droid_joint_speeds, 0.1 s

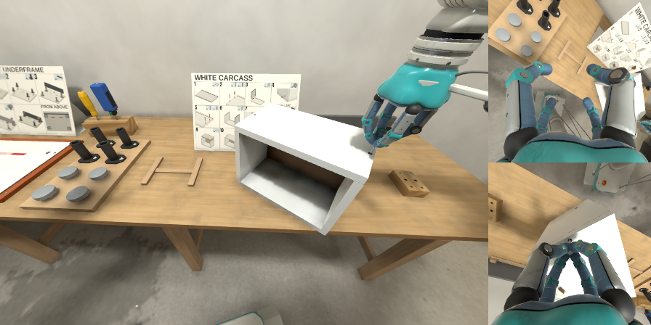R joints 51 80 -66 128 77 -76 8, 340 -335 255, 2 0 -100, 61 79 1, 0, tips 0 -6 122, 7 0 122, 0 6 122, -6 0 122. L joints 91 86 -95 127 -109 44 48, 469 278 386, 52 -24 -82, 75 -33 57, 70, tips 0 41 123, 42 0 123, 0 -42 123, -41 0 123. Torso joints 628. Base. Head -15 42. Camera 157 -22 429, 72 -19 -67, -26 -97 0

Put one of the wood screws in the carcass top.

[-0.02, -0.03, -0.01, -0.03, -0.03, 0.01, -0.01, 1.00, 0.000, 0.000, 0.000, 0.000, 0.000, 0.000, 0.000, 0.000, 0.000, 0.000, 0.000, 0.000, 0.00, 0.00, 0.00, 0.00, 0.00, 0.00, 0.00, 0.44, 0.000, 0.000, 0.000, 0.000, 0.000, 0.000, 0.000, 0.000, 0.000, 0.000, 0.000, 0.000, 0.000, 0.000, 0.000, 0.00, 0.00, 0.00]
